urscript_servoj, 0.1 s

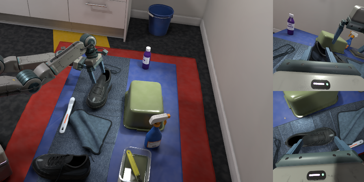R joints 69 -3 41 -22 -105 -125, 821 -271 161, 9 -34 -93, -86 -50 10, 110. L joints 56 -19 32 67 -34 114, 877 -154 124, 64 -76 -12, -72 -65 26, 48. Torso joints 278. Camera 144 -1233 1132, 53 51 -67, 75 -65 10
servoj([1.2017, -0.0506, 0.7179, -0.3786, -1.8248, -2.1774]) # right
rq_move(0) # right
servoj([0.9705, -0.3366, 0.5545, 1.1749, -0.5918, 1.9949]) # left
rq_move(143) # left
set_torso([0.278])

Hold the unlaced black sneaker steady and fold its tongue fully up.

servoj([1.2134, -0.0640, 0.6908, -0.3837, -1.8119, -2.1745]) # right
servoj([0.9705, -0.3368, 0.5549, 1.1723, -0.5912, 1.9970]) # left
rq_move(144) # left
